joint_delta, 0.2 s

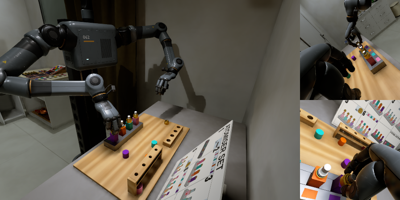R joints 16 61 -57 132 7 -74 81, 452 -163 100, 0 1 -100, 99 -10 0, 21, tips 16 27 123, 25 65 125, 6 63 124, -14 43 56. L joints 79 91 -119 112 -2 39 56, 446 195 182, 5 -33 -94, -12 93 -34, 36, tips 17 -20 123, 26 -73 125, 6 -72 124, -13 -40 67. Torso joints 705. Camera 925 -482 493, -58 70 -40, 76 65 4

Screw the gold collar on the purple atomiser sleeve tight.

R500488497499489475513501t500499500i500501500m500501500r500500500 L500500500501500499500499t500500500i500500500m500501500r500500500
